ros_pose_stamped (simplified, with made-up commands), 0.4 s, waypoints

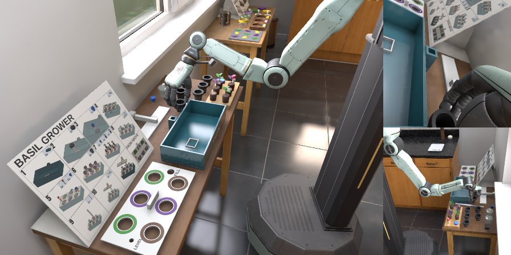R 651 -52 58, 0 0 -100, 71 70 0, 41, tips 20 24 148, 31 85 150, 8 84 150, -13 52 67. Base. Camera 539 1018 730, 5 -80 -60, -100 -5 -1
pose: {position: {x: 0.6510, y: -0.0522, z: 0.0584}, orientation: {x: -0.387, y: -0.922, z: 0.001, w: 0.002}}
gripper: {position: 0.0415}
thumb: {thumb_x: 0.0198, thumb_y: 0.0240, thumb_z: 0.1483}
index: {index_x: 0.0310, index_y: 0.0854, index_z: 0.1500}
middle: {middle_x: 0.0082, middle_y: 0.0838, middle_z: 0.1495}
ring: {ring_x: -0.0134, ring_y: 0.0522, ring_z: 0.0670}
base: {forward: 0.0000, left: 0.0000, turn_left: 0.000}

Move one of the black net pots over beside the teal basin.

pose: {position: {x: 0.6513, y: -0.0519, z: 0.0559}, orientation: {x: -0.388, y: -0.922, z: -0.001, w: 0.001}}
gripper: {position: 0.0270}
thumb: {thumb_x: 0.0204, thumb_y: 0.0330, thumb_z: 0.1474}
index: {index_x: 0.0301, index_y: 0.0811, index_z: 0.1496}
middle: {middle_x: 0.0080, middle_y: 0.0798, middle_z: 0.1482}
ring: {ring_x: -0.0134, ring_y: 0.0523, ring_z: 0.0670}
